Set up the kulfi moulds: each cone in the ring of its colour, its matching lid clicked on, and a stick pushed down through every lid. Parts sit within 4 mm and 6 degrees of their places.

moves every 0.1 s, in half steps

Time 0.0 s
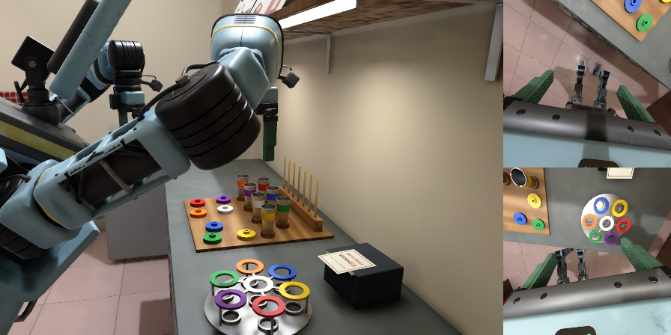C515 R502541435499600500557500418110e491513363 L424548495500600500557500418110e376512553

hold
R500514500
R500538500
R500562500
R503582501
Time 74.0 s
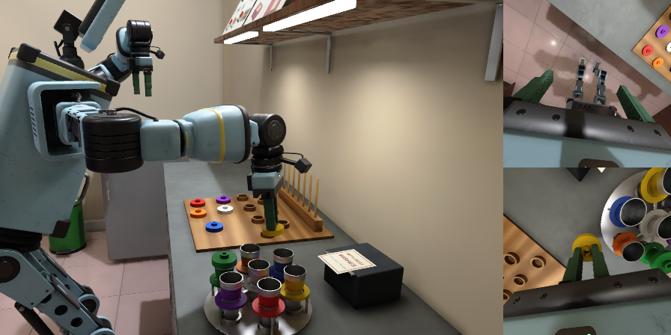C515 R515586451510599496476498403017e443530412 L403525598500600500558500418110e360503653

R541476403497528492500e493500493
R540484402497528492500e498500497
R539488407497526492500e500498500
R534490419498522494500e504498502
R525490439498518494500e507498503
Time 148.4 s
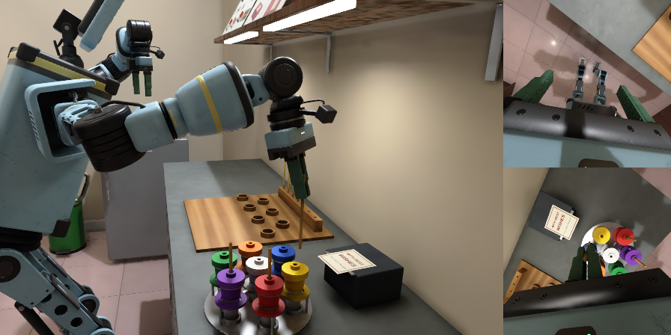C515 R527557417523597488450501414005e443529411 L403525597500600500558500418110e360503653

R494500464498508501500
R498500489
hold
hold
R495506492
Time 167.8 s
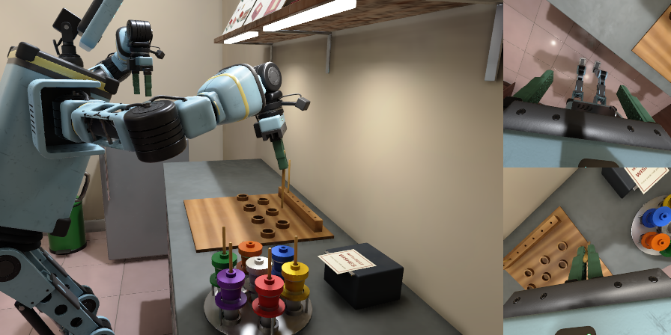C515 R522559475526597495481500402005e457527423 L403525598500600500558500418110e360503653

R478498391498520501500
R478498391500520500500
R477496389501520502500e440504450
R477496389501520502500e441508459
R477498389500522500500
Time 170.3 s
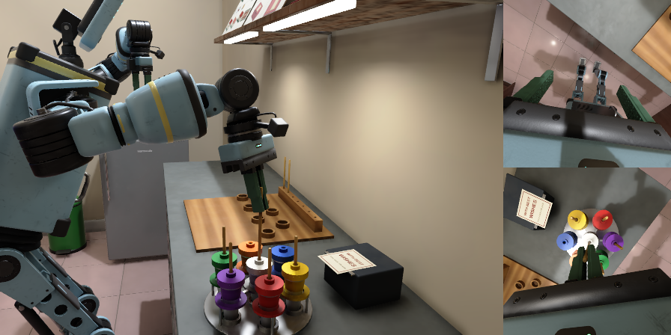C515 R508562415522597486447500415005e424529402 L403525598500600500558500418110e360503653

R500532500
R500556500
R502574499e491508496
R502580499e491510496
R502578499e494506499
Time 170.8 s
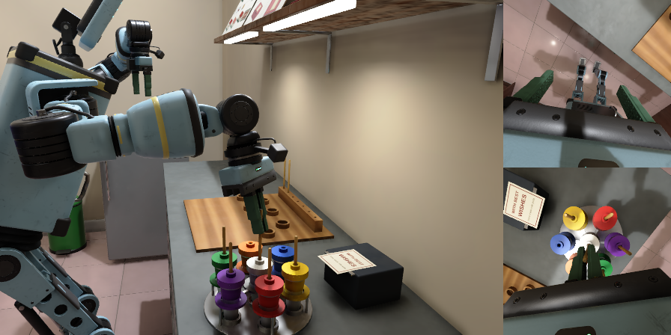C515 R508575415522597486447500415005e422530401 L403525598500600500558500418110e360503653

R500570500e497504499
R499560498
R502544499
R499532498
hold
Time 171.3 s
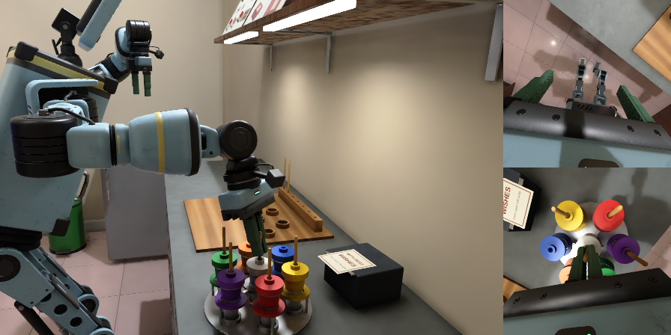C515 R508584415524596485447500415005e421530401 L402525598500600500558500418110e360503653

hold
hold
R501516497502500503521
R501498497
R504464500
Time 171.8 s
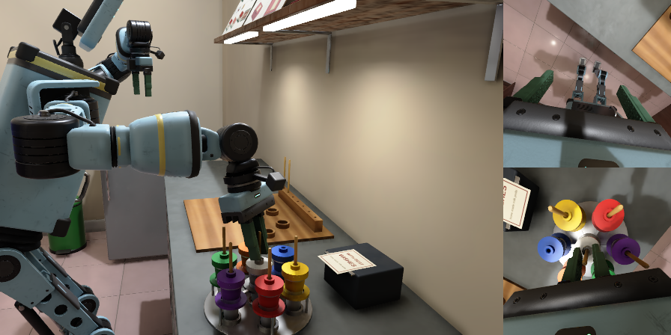C515 R508585414522596486447500415026e421530401 L403525597500600500558500418110e360503653

R500432504e506500501
R499414513e515500505
R504410528500498500500e524496508
R511440562498490501500e540496515
R519474594500484500500
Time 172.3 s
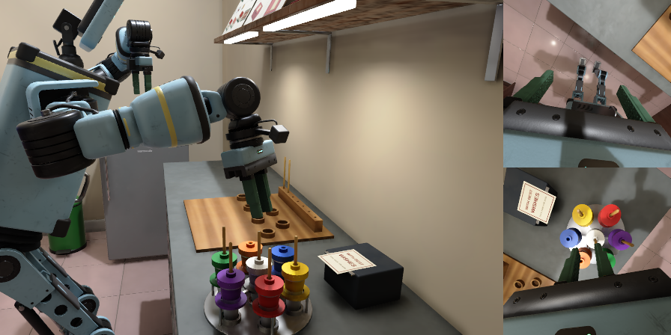C515 R509566419523596487448500414026e426529403 L403525598500600500558500418110e360503653

R522496609500482500500
R519502613500482500500
R519504613500482500500
R520502610500482500500
R520502610500480500500
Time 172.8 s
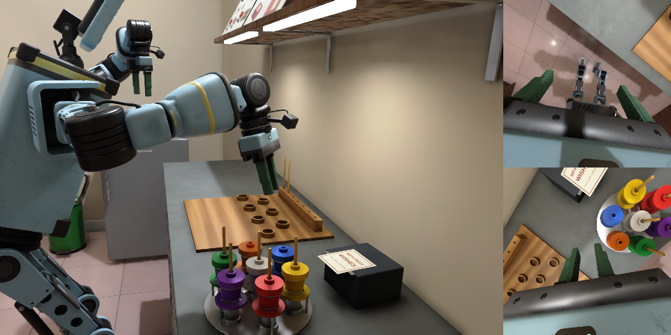C515 R515565452524597491465500406026e441528411 L403525597500600500558500418110e361503653

R521502612500480500500
R521502612500482500500
R520502610500482500500
R520502610500482500500e559496560
R520502610502482499500e555494565
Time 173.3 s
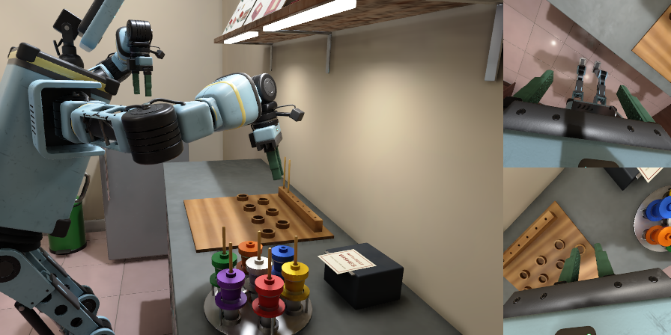C515 R520566483525597495483499402026e459528426 L403525597500600500558500418110e360503653

R520502610502482499500e554492570
R518504611500480500500
R519500613500480500500
R520500610500482500500
R520504610500482500500
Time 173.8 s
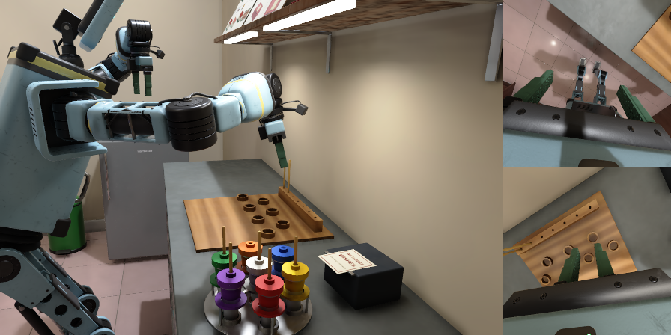C515 R525566510525597500499500400026e473527448 L403525598500600500558500418110e360503653

R520502610502480499500
R518502611502480499500
R519502609499482498500
R520502610499482498500
R519502609502482499500
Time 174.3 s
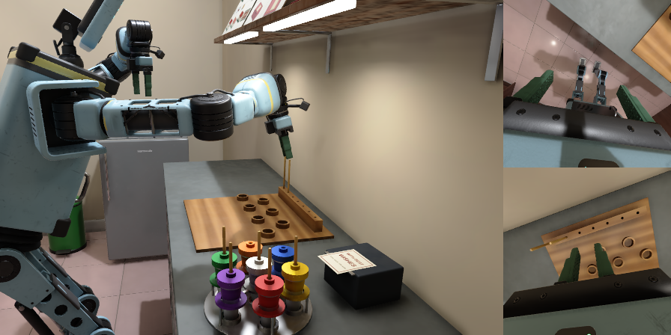C515 R531567544525597504518500402026e480526475 L403525597500600500558500418110e360503653

R515504592502484499500
R511506566500488500500
R508506535
hold
R500500500
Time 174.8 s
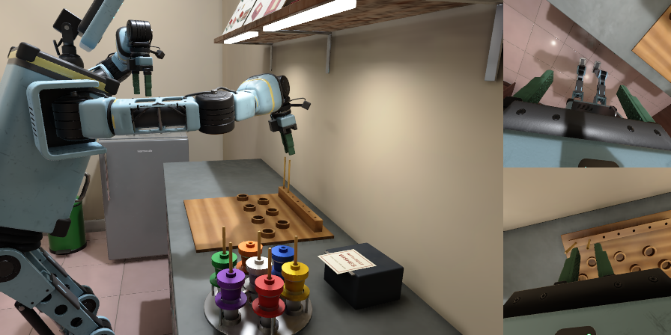C515 R533568559524597507527500404026e479526490 L403525598500600500558500418110e360503653

hold
R500502500
R500518500
R500538500
R500554500
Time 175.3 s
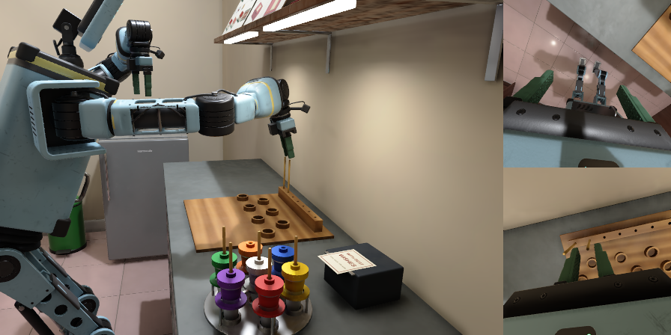C515 R533572559524597507527500404026e480528490 L403525598500600500558500418110e360503653

R500560500
R501554502
R500542500500500500474
R500524500
hold
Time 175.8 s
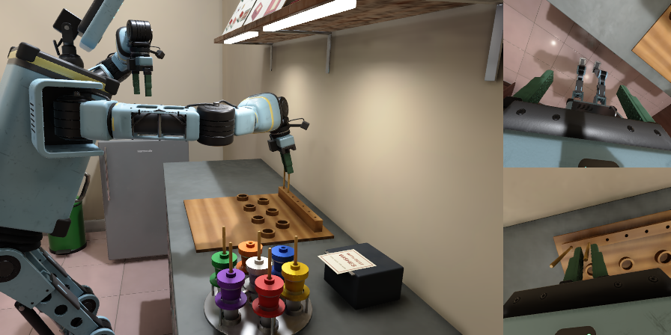C515 R533584559524597507526500404015e480534489 L403525598500600500558500418110e360503653

hold
R500500500
hold
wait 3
R500484500
R500466500
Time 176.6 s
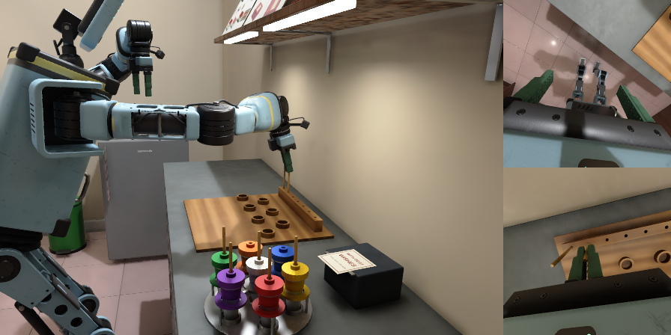C515 R533584559524597507526500404005e480533489 L403525598500600500558500418110e360503653

R500452500
R499446498
R498426494
R498412482
R495430447500508500500
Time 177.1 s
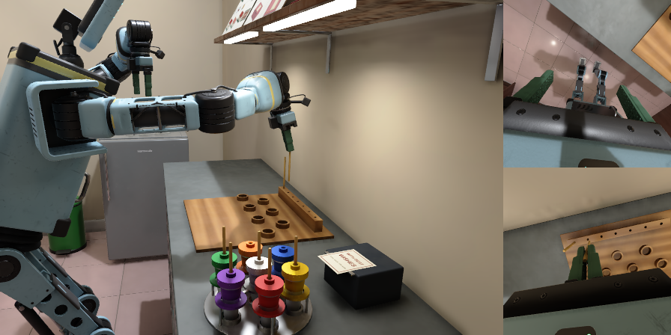C515 R533566558525597507527500404005e480525489 L403525598500600500558500418110e360503653

R492464413500516500500
R492486394500520500500
R491496388500522500500
R491500388500522500500
R490498390499520503500e479498407
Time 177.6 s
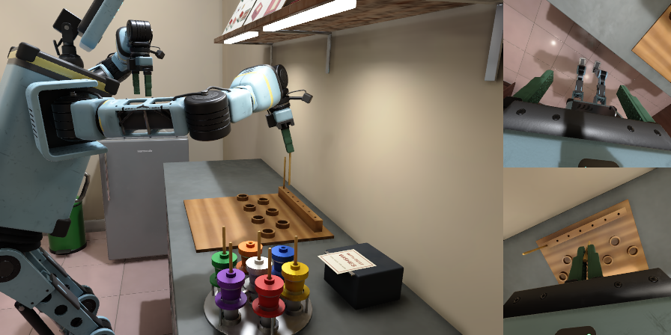C515 R530560527526596502507500400005e478525464 L403525597500600500558500418110e360503653

R490498390499520503500
R491498392500520500500
R492498389500520500500
R491498388498520501500
R491498388498522501500
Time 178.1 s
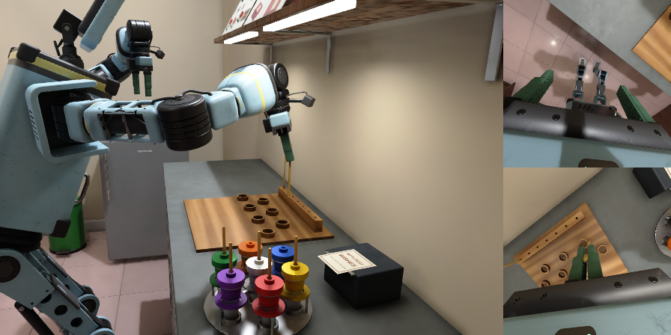C515 R528559497526597497488500401005e470525441 L403525597500600500558500418110e361503653

R490498390500522500500
R490498390500520500500
R490498390500520500500
R491496388500522500500
R492496389501522502500
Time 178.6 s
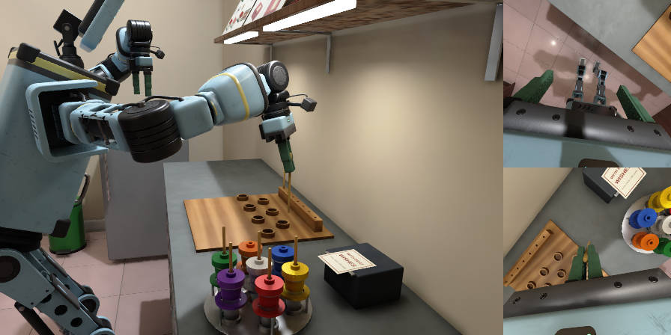C515 R526558469525596492470500405005e457527423 L403525598500600500558500418110e361503653

R491498392499520503500
R491498392498520501500
R490498390499520498500
R489498393500520500500
R492498408500518500500
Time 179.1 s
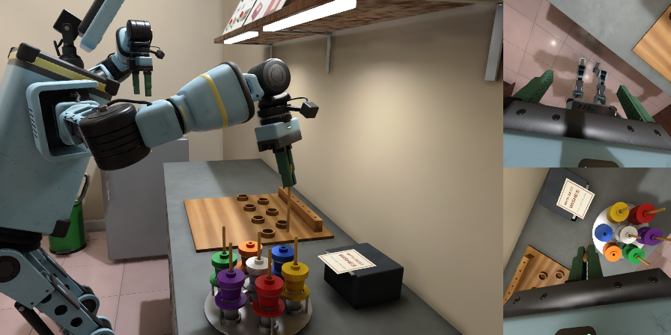C515 R523558437522597488450500413005e445528413 L403525597500600500558500418110e361503653

R495498432500512500500
R497498462498508501500
hold
R500500500
hold
R499502498
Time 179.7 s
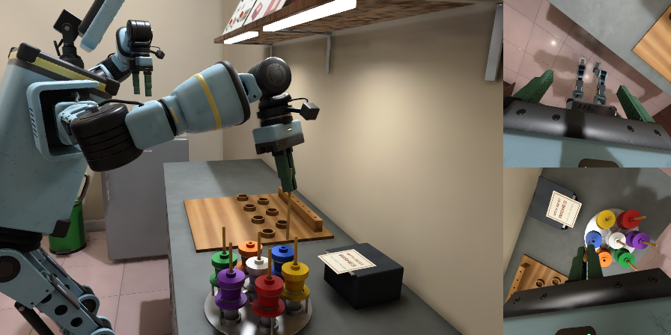C515 R522557430521597486446499416005e442528411 L403525598500600500558500418110e361503653

R493508493
R489514486
R490514488
R495512496
R500512500
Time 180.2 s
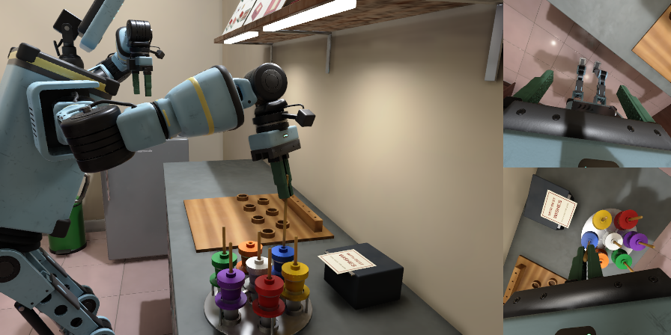C515 R520560427521597486446499416005e439528409 L403525597500600500558500418110e361503653

R501512502
R500512500
R500512500
hold
hold
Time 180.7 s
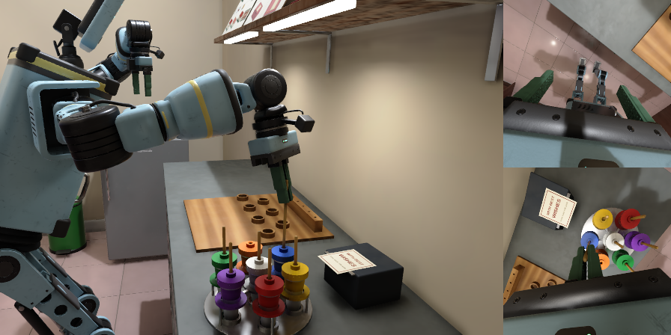C515 R520562428522597486446500416005e438528409 L403525598500600500558500418110e361503653

hold
R502530499
R502556499e491506494
R500572500e489510493
R500576500
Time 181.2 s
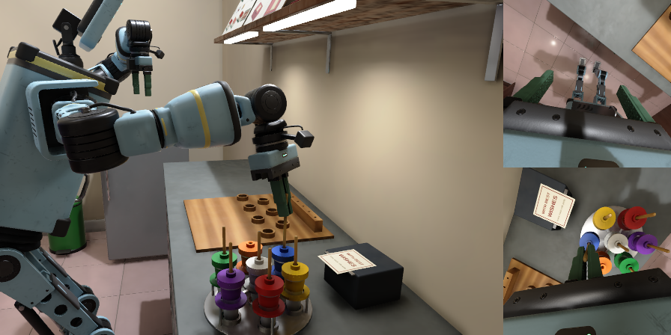C515 R520569428522597486446500416005e437529408 L403525598500600500558500418110e360503653

R502576499
R502566499
R500556500502500499500
R500546500
R500530500
